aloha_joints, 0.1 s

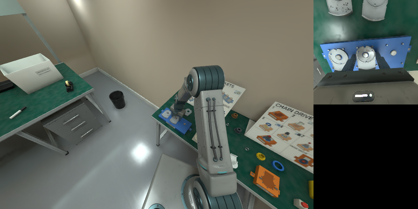R joints -30 45 -4 107 7 28 39, 499 220 36, -1 0 -100, -31 -95 0, 60. Torso joints 541. Base. Camera -5 180 768, 60 25 -76, 39 -92 0
[-0.517, 0.789, -0.071, 1.871, 0.118, 0.492, 0.675, 0.55, 0.541, 0.000, 0.000, 0.000]

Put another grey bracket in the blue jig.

[-0.517, 0.789, -0.071, 1.871, 0.118, 0.492, 0.675, 0.64, 0.541, 0.000, 0.000, 0.000]
